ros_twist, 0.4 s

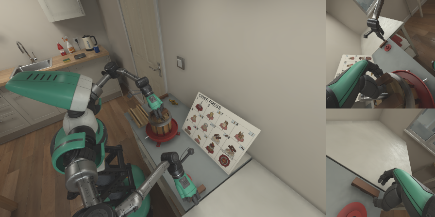R 455 -436 63, 8 1 -100, 19 -98 1, 44, tips 15 17 124, 23 76 125, 6 76 125, -10 40 66, -21 39 59. L 452 -5 210, 13 3 -99, -18 98 1, 18, tips 14 -30 124, 23 -64 125, 6 -63 125, -10 -42 56, -22 -42 51. Base. Camera 318 -680 831, 20 74 -64, 93 -35 -11

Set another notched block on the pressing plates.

right_twist: {linear: {x: 0.000, y: 0.000, z: 0.000}, angular: {x: 0.00, y: 0.00, z: 0.00}}
right_gripper: {position: 0.044}
right_thumb: {thumb_x: 0.000, thumb_y: 0.000, thumb_z: 0.000}
right_index: {index_x: 0.000, index_y: 0.000, index_z: 0.000}
right_middle: {middle_x: 0.000, middle_y: 0.000, middle_z: 0.000}
right_ring: {ring_x: 0.000, ring_y: 0.000, ring_z: 0.000}
right_little: {little_x: 0.000, little_y: 0.000, little_z: 0.000}
left_twist: {linear: {x: 0.009, y: 0.007, z: -0.017}, angular: {x: -0.02, y: 0.00, z: -0.05}}
left_gripper: {position: 0.003}
left_thumb: {thumb_x: 0.000, thumb_y: 0.000, thumb_z: 0.000}
left_index: {index_x: 0.000, index_y: 0.000, index_z: 0.000}
left_middle: {middle_x: 0.000, middle_y: 0.000, middle_z: 0.000}
left_ring: {ring_x: 0.000, ring_y: 0.000, ring_z: 0.000}
left_little: {little_x: 0.000, little_y: 0.000, little_z: 0.000}
cmd_vel: {linear: {x: 0.000, y: 0.000}, angular: {z: 0.000}}
